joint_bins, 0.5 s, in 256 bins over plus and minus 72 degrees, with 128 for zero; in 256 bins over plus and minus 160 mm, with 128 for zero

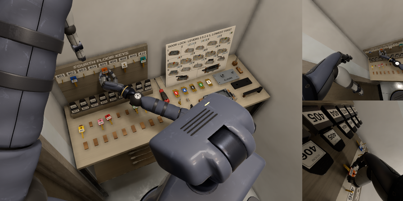R joints 21 18 -27 87 -69 -12 -6, 708 -194 219, 88 -43 21, 44 90 -2, 13, tips 14 27 124, 15 66 125, 7 45 64, -10 42 57, -22 41 52. L joints 155 12 -91 59 112 -108 50, 412 48 762, 0 0 -100, -100 0 0, 96, tips 15 12 123, 21 -106 124, 4 -106 125, -13 -107 122, -28 -104 102. Torso joints 816. Base. Camera 53 176 1061, 37 -40 -84, -73 -69 1

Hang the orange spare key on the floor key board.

128 129 128 129 129 129 128 0 128 128 128 128 128 128 128 128 128 128 128 128 128 128 128 128 128 128 128 128 128 128 255 128 128 128 128 128 128 128 128 128 128 128 128 128 128 128 128 128 128 128
